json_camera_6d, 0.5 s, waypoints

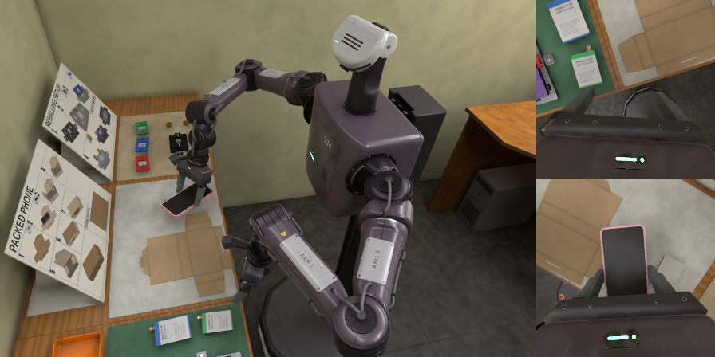R -259 56 1308, -29 86 42, -75 -47 47, 78. L -72 271 1077, -38 64 66, 15 -66 73, 110. Base. Camera 1006, 5 -74 -67
{"right": {"position": [-0.259, 0.056, 1.308], "rotation": [-0.600, 0.177, -0.780, -0.747, -0.473, 0.467], "gripper": 0.078}, "left": {"position": [-0.072, 0.271, 1.077], "rotation": [-0.913, -0.378, -0.152, 0.153, -0.664, 0.732], "gripper": 0.110}, "base": [0.000, 0.000, 0.000]}

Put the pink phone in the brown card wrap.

{"right": {"position": [-0.219, 0.130, 1.236], "rotation": [-0.139, 0.342, -0.929, -0.985, -0.145, 0.094], "gripper": 0.072}, "left": {"position": [-0.071, 0.271, 1.078], "rotation": [-0.913, -0.378, -0.152, 0.153, -0.664, 0.731], "gripper": 0.110}, "base": [0.000, 0.000, 0.000]}
